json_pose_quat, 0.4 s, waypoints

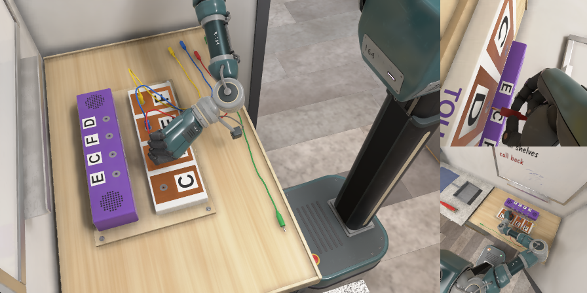R 587 -97 66, 75 -47 -47, 55 83 4, 1, tips 17 34 106, 19 56 108, 7 45 63, -10 43 56, -22 42 50. Base. Camera 618 459 824, -20 -54 -82, -93 35 -1
{"arm": {"position": [0.587, -0.097, 0.066], "rotation": [0.499, 0.256, 0.817, -0.131], "gripper": 0.001, "thumb": [0.017, 0.034, 0.106], "index": [0.019, 0.056, 0.108], "middle": [0.007, 0.045, 0.063], "ring": [-0.010, 0.043, 0.056], "little": [-0.022, 0.042, 0.050]}, "base": [0.000, 0.000, 0.000]}

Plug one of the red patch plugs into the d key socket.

{"arm": {"position": [0.587, -0.097, 0.058], "gripper": 0.000, "thumb": [0.018, 0.040, 0.103], "index": [0.020, 0.050, 0.104], "middle": [0.007, 0.044, 0.063], "ring": [-0.010, 0.042, 0.056]}}
